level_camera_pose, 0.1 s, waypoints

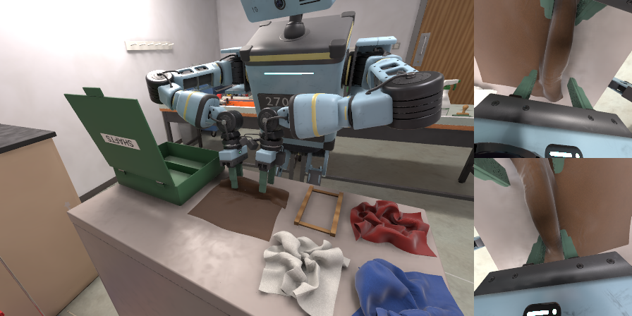R -18 398 626, 7 97 -24, -47 -18 -87, 29. L 77 383 585, -9 99 -12, 48 15 87, 61. Base. Camera 420, -2 44 90, 100 5 0
R495600406507597476453482413029 L519596396491599488548515587061 B500500500

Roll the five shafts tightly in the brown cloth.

R495599406522593469454482413028 L519587398490599494548510587066 B500501500
